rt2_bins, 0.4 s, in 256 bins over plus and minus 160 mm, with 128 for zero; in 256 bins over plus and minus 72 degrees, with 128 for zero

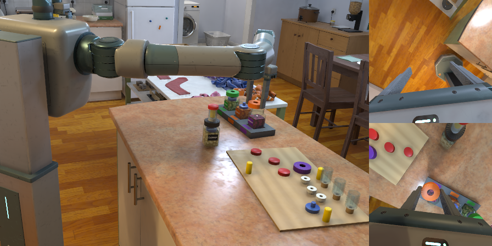R 560 -606 147, -1 0 -100, 39 92 0, 60. L 458 311 305, 0 0 -100, 0 -100 0, 128. Base. Camera -928 -935 668, 85 36 -39, 41 -91 5

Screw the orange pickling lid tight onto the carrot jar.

0 192 168 126 127 128 150 156 128 128 128 128 128 128 0 128 128 128
